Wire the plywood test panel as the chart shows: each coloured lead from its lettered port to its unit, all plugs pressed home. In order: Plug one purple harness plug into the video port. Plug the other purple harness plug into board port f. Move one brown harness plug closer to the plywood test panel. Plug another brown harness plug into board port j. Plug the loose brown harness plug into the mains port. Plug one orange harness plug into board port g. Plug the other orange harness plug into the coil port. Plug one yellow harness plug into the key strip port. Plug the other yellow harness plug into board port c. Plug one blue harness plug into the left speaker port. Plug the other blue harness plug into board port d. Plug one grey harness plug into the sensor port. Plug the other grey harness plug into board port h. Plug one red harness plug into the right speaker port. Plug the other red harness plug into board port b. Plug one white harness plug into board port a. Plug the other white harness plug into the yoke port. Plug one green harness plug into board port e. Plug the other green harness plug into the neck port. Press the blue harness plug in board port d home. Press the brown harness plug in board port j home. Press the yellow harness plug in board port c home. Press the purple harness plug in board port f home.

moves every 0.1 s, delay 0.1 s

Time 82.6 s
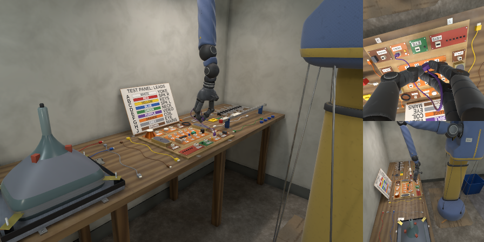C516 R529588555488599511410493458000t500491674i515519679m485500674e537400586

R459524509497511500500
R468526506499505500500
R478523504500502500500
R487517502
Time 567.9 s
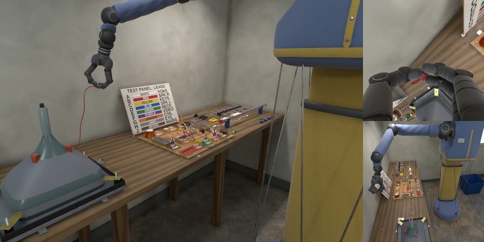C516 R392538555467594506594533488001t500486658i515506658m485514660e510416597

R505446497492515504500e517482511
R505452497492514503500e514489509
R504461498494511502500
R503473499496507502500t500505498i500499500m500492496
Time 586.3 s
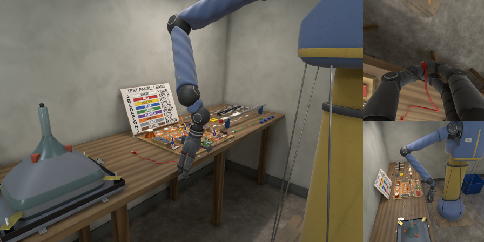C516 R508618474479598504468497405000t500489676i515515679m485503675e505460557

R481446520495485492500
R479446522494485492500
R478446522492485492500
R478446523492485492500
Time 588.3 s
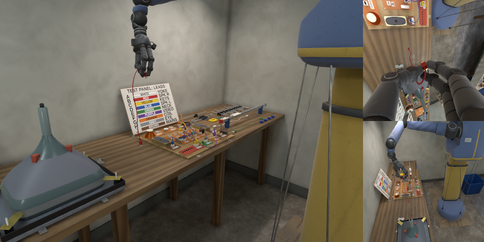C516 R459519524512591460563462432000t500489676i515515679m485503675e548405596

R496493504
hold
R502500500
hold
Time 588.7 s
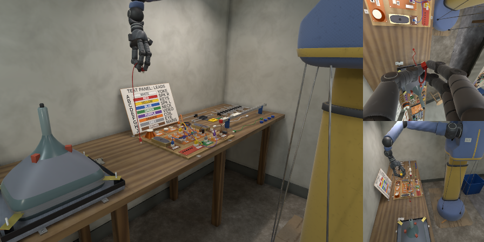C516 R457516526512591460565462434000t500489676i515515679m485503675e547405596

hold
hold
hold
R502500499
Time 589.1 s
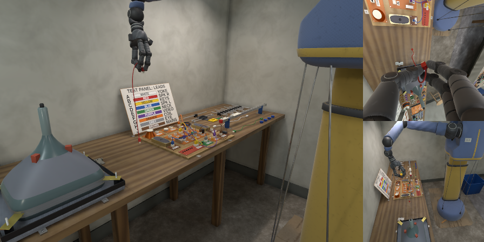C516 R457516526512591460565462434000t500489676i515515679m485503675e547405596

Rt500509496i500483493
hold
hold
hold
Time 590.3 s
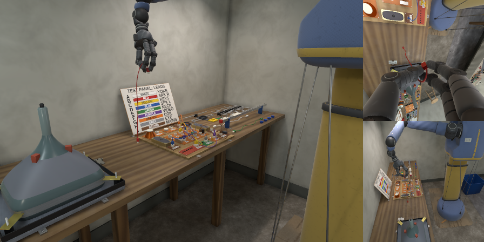C516 R467516518514588454570458442000t500490675i515515679m485500674e555402599

R551502466488492502500e525498510
R551503465488492502500e523498509
R551503465488492503500e522499508
R551503465488492503500e521499508
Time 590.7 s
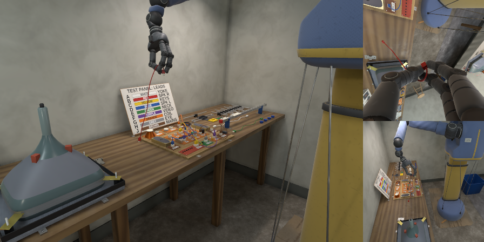C516 R488517504517580443577453457000t500490675i515515679m485500674e565401603

R551503466488492503500e520500507
R551503466488493503500e519502506
R550505470488493504500e518503505
R549508475489493504500
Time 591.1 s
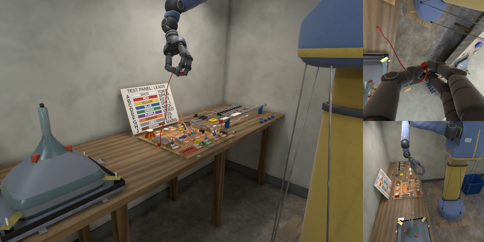C516 R508518489519571433583452473000t500490675i515515679m485500674e573402605

R547516488492494505500
R545523501496494506500
R543530515499494506500e514492502
R541534523500494506500e513491502
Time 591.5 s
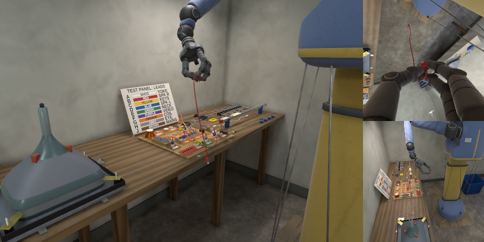C516 R527525486521567428589457485000t500490675i515515679m485500674e578399606

R539536528501495507500e513491501
R539537529502494507500t500524487i500475489e508491500
R539537529503494506500e505493500
R539537530503494506500e504495500
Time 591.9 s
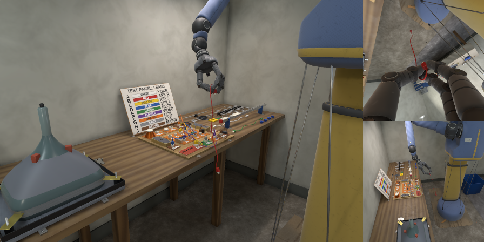C516 R543540498520569431594466493000t500491675i515515679m485500674e582396607

R539534531504494506500e505494500
R538531534504494506500e504493499
R536526537505494505500e505490499
R536521541506494504500e506488498
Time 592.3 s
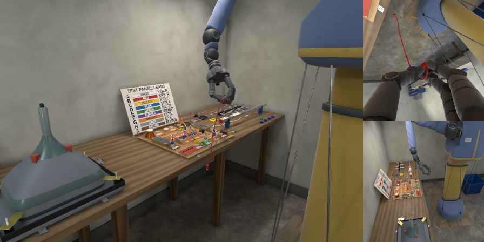C516 R559554512519574435597474499000t500491675i515515679m485500674e584394607

R535517543507493503500e507486498
R535516545507493502500e506486498
R535515546507493502500e504487497
R535514546507493502500e502488497
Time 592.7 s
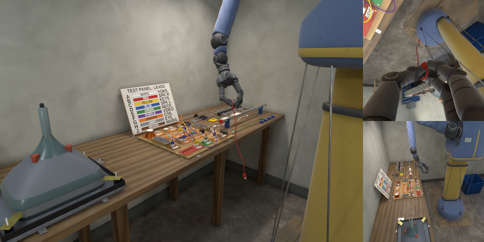C516 R574561530521580444597478506000t500491675i515515679m485500674e588388606

R535515546507493502500e501490498
R534515546508494502500e500493498
R532515545508493501500e500496499
R528515545508493501500e498498499
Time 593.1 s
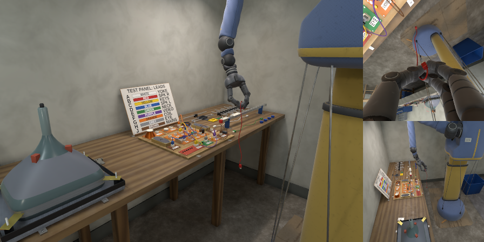C516 R589567550523585454597480513000t500491675i515515679m485500674e589385605

R516515542508493502500
R502516541510493502500
R483517538512493502500e480506498
R469518535514493502500e475509497
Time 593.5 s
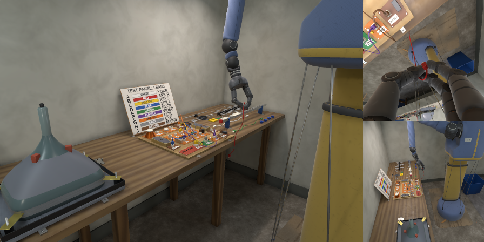C516 R594574569525591467596481521000t500491675i515515679m485500674e585386605

R459518533514494503500e474512497
R456520532513494502500e471515497
R456522530511495502500e470519497
R458525527509496502500e468524496
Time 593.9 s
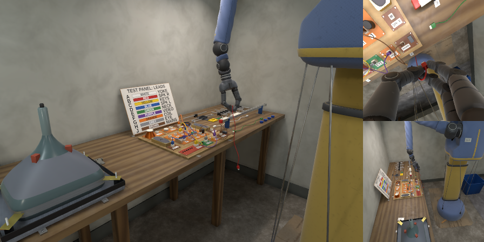C516 R578582585525596485594480526000t500491675i515516679m485500674e574392604

R461527525506498501500e469527496
R463529523504499501500e469529495
R468528519e470527494
R474524516e468522491
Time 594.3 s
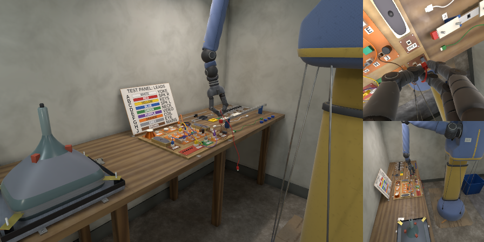C516 R562593596524597492594479527000t500491675i515516679m485500674e562403602

R481517511e470516490
R488511506e478511492
R495504502e487506495
R499501500e495503498
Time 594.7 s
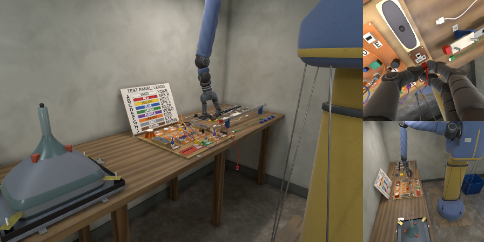C516 R555600600524597493594479527000t500491675i515516679m485500674e553407599

hold
hold
hold
hold
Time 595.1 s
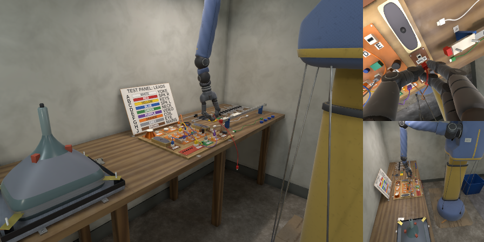C516 R555600600524597493594479527000t500491675i515516679m485500674e553407599

R500501499
R499501499
hold
hold
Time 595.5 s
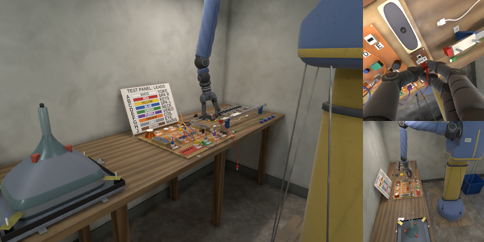C516 R555600600524597493594479527000t500491675i515516679m485500674e553407599

R501500499
hold
hold
hold
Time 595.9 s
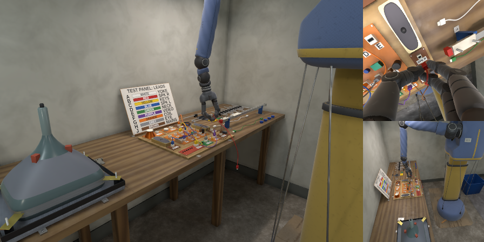C516 R555600600524597493594479527000t500491675i515516679m485500674e553407599

R498506499500500498500e483509493
R496514500501501497500e470516487
R495520499502502497500e463522483
R496522500502502497500e466523483
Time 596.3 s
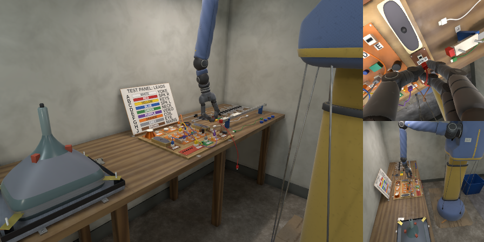C516 R554603601526596493594476526000t500491675i515516679m485500674e544412595

R498517498e475520487
R501511498e485515492
R503504499e491508495
Re495504497
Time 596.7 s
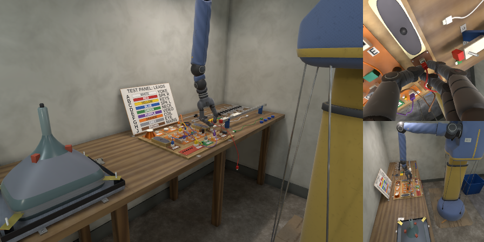C516 R553610600528596494593474524000t500491675i515516679m485500674e537417591

hold
hold
hold
R500502499
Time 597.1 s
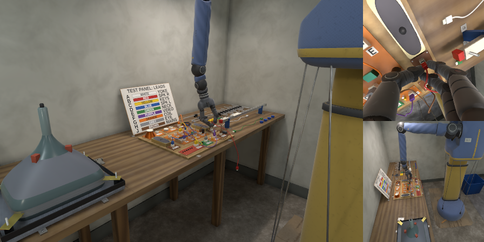C516 R553610600528596494594474524000t500491675i515516679m485500674e537417591

R500503499
R501504498e492506495
R502503498e492506495
R502503499e492506495
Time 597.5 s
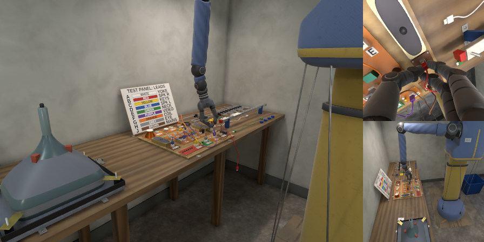C516 R553611600528596494593474524000t500491675i515516679m485500674e535418590

R500503499e494505496
R500503500e494505496
R500504499e494506496
R500500499e498502499
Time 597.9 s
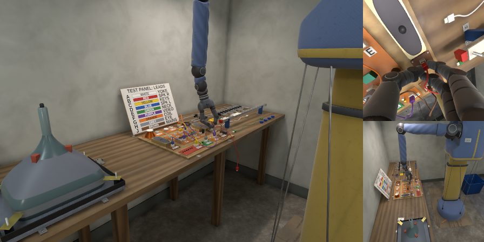C516 R554612600528596494593474524000t500491675i515516679m485501674e533419589

Re501502501
hold
hold
hold
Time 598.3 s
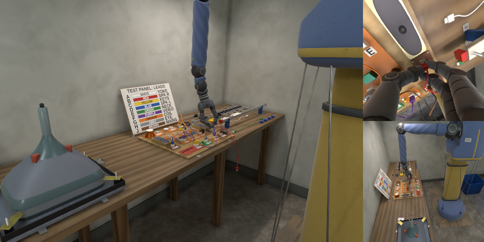C516 R554611600528596494593474524000t500491675i515516679m485501674e534419589

hold
R501502499
R501504499
R500506500e492508494
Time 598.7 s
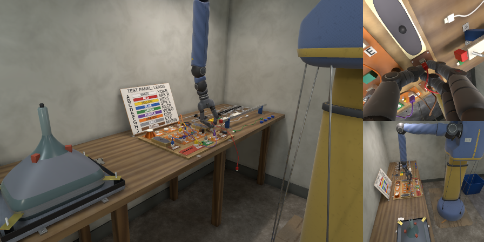C516 R554612600528596494593474524000t500492675i515516679m485501674e534419589

R500507499e491509494
R501508499i500472488
R500508498
R500509498
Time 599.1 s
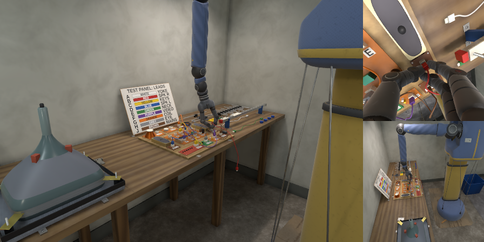C516 R554613600528596494593474524000t500492674i515517680m485501674e532421588

R501508499
R501506499
hold
hold
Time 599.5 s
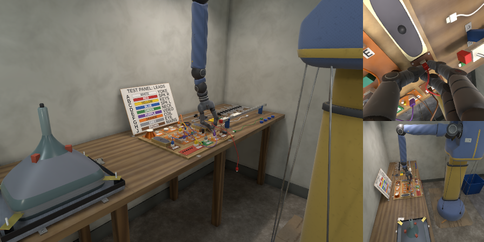C516 R554614600528596495593474524000t500493674i515517680m485501674e531422588

hold
hold
R501504499t500521489i500471487
R501502499
R501500499
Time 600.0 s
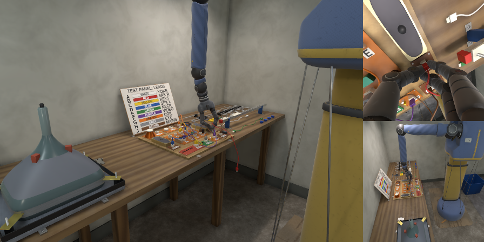C516 R554614600528596495593474524000t500493674i515517680m485501674e531422588

R501499499t500516492i500478491m500491496
Rt500506498i500492498m500497499
Rt500499500i500501500m500501500
Rt500498500i500502500m500502500
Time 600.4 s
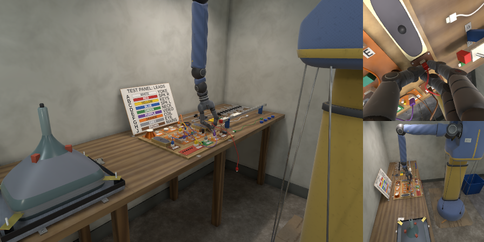C516 R554614600528596494593474524000t500492675i515517680m485501674e532421588

Rt500497499i500503499m500503500
Rt500497499i500503499m500504500
Rt500489500i500508498m500516502
Rt500489502i500506499m500516503
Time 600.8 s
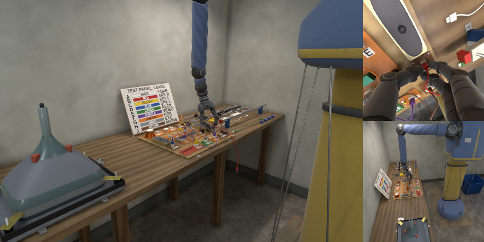C516 R554614600528596494593474524002t500488674i515521680m485505674e532421588

Rt500490502i500502499m500514503
Rm500508502
Ri500498499
Ri500498500
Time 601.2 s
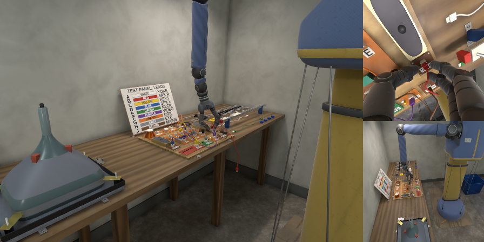C516 R554614600528596494593474524024t500476676i515524678m485522678e532421588

Rt500499500
Ri500499500
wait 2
R499496500
R498490500
R496480501
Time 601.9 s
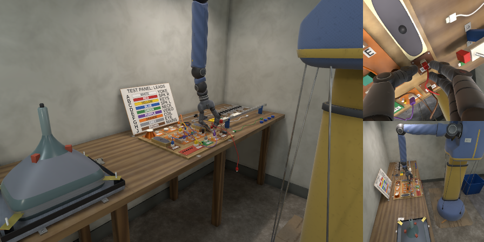C516 R553612600528596494594474524024t500476676i515523678m485522678e533419588

R496471500t500497500i500503500m500504500
R495459501
R497452500
R500449500500502500500e527455508
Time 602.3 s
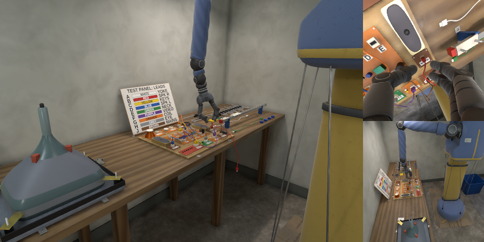C516 R551596600528596495594474524030t500473676i515526678m485526678e540403591

R503451498501504500500t500498500i500503500m500502500
R507460494504510500500t500498500
R511472490506516501500i500502500
R515487486508522502500
